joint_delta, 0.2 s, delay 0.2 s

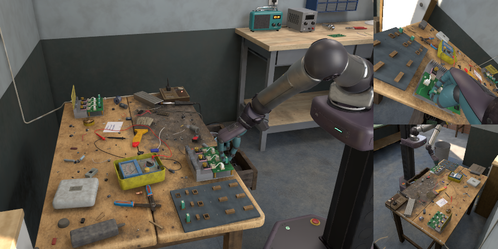R joints -35 69 -55 127 -36 -56 67, 469 -76 56, 5 0 -100, 99 -9 5, 0, tips 15 37 124, 16 56 126, 7 45 63, -10 42 56, -22 42 51. Torso joints 692. Base. Camera 860 867 714, -22 -86 -46, -97 25 -1

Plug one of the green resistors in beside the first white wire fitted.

R500500500500500500500508t500493500i499508500m500500502r500499502l501499501
